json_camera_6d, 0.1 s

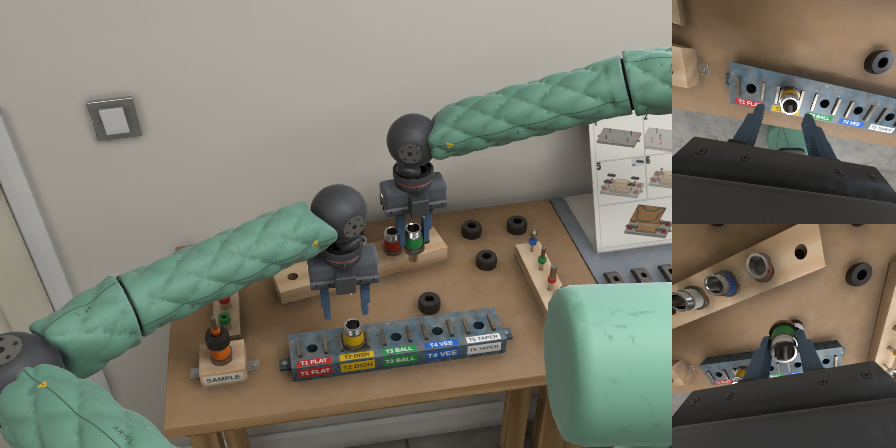R 141 22 1379, 6 77 63, 98 -17 11, 34. L 17 143 1275, 6 77 64, 99 -11 4, 53. Base. Camera 1041, -7 -77 -63
{"right": {"position": [0.141, 0.022, 1.379], "rotation": [-0.192, -0.611, 0.768, 0.979, -0.171, 0.109], "gripper": 0.034}, "left": {"position": [0.017, 0.143, 1.275], "rotation": [-0.104, -0.633, 0.768, 0.993, -0.112, 0.042], "gripper": 0.053}, "base": [0.000, 0.000, 0.000]}

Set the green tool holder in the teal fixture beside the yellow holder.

{"right": {"position": [0.127, 0.057, 1.342], "rotation": [-0.158, -0.616, 0.772, 0.985, -0.149, 0.082], "gripper": 0.000}, "left": {"position": [-0.024, 0.130, 1.250], "rotation": [-0.138, -0.619, 0.773, 0.988, -0.138, 0.066], "gripper": 0.053}, "base": [0.000, 0.000, 0.000]}
